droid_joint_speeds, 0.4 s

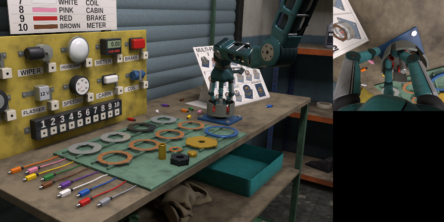R joints 24 15 79 -30 -58 -136, 479 -241 64, 6 -9 -99, -49 87 -11, 26, tips 0 -31 152, 14 8 155, -15 9 155. Torso joints 837. Base. Camera -205 1055 414, 57 -78 -26, -80 -60 1

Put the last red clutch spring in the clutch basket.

[0.00, 0.00, -0.03, -0.01, 0.02, 0.02, 0.92, 0.000, 0.000, 0.000, 0.000, 0.000, 0.000, 0.000, 0.000, 0.000, 0.000, 0.000, 0.000, 0.000]
